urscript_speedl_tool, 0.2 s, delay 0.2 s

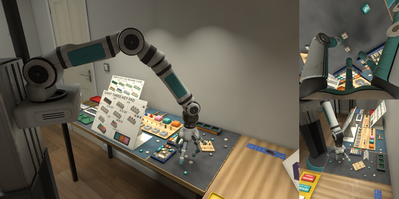R 188 582 797, -1 100 0, -71 -1 71, 52, tips 0 -35 147, 113 -36 129, 20 28 146, -20 27 146, -112 -36 130. Base. Camera 644, -1 34 94, 100 2 0

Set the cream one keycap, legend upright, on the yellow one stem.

speedl(in_tool([0.002, -0.014, 0.052, 0.02, 0.02, -0.23]), a=5)
rq_move(170)
set_thumb([0.000, 0.000, 0.000])
set_index([0.000, 0.000, 0.000])
set_middle([0.000, 0.000, 0.000])
set_ring([0.000, 0.000, 0.000])
set_little([0.000, 0.000, 0.000])
set_base([0.000, 0.000, 0.00])
